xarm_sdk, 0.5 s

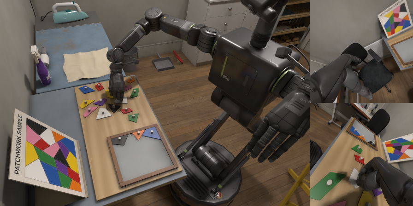R 429 -384 32, 0 0 -100, 50 87 0, 1, tips 15 34 124, 16 56 125, 6 43 72, -9 40 63, -21 39 57. L 389 280 397, 0 0 -100, -100 0 0, 96, tips 15 12 123, 21 -106 124, 4 -106 125, -13 -107 122, -28 -104 102. Camera 810 354 819, -45 -55 -71, -80 60 5
right.set_servo_cartesian([429.2, -383.9, 32.4, -179.8, 0.0, 150.1])
right.set_gripper_position(12)
right.move_thumb(15.1, 33.5, 124.1)
right.move_index(16.2, 56.3, 125.4)
right.move_middle(6.4, 43.4, 71.7)
right.move_ring(-9.5, 40.1, 63.5)
right.move_little(-21.2, 39.2, 57.4)
left.set_servo_cartesian([388.6, 279.8, 396.9, -179.9, 0.1, -89.9])
left.set_gripper_position(850)
left.move_thumb(15.1, 12.0, 123.1)
left.move_index(21.1, -105.7, 124.2)
left.move_middle(4.0, -106.2, 125.3)
left.move_ring(-12.5, -106.9, 121.5)
left.move_little(-28.1, -104.4, 102.2)

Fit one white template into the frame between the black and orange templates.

right.set_servo_cartesian([432.3, -376.1, 58.2, -179.9, 0.0, 147.1])
right.set_gripper_position(0)
right.move_thumb(15.2, 41.1, 122.7)
right.move_index(17.0, 48.6, 123.8)
right.move_middle(6.5, 43.5, 66.0)
right.move_ring(-10.4, 41.0, 59.0)
right.move_little(-21.4, 40.4, 53.5)
left.set_servo_cartesian([388.7, 279.8, 396.8, -179.9, 0.1, -89.9])
